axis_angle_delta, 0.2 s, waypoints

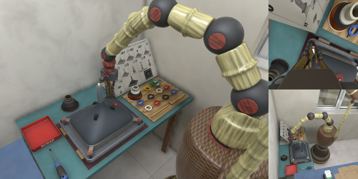R 717 -23 69, 0 0 -100, -96 -28 0, 8. Base. Camera 80 609 834, 45 -63 -63, -79 -61 5

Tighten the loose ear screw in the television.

position: 0.4 0.0 0.0; rotation: 0.01 0.00 -1.00 31.5; gripper: 0.0
base: 0.0 0.0 0.0
